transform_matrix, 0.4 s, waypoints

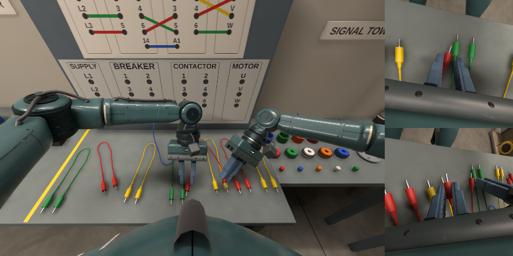R 350 -102 57, -50 57 -65, 0 75 67, 12. L 347 16 46, -49 3 -87, 5 100 1, 20. Base. Head 0 44. Camera 112 0 492, 72 0 -69, 0 -100 0
right matrix: -0.865 -0.005 -0.502 0.350 -0.337 0.746 0.574 -0.102 0.371 0.666 -0.647 0.057; gripper: 0.012
left matrix: -0.869 0.047 -0.492 0.347 0.038 0.999 0.029 0.016 0.493 0.006 -0.870 0.046; gripper: 0.020
base: 0.000 0.000 0.000
head: 0.000 0.767

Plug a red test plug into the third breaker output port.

right matrix: -0.865 -0.005 -0.502 0.350 -0.337 0.747 0.572 -0.102 0.372 0.664 -0.648 0.057; gripper: 0.000
left matrix: -0.858 0.166 -0.486 0.340 0.142 0.986 0.086 0.012 0.493 0.004 -0.870 0.026
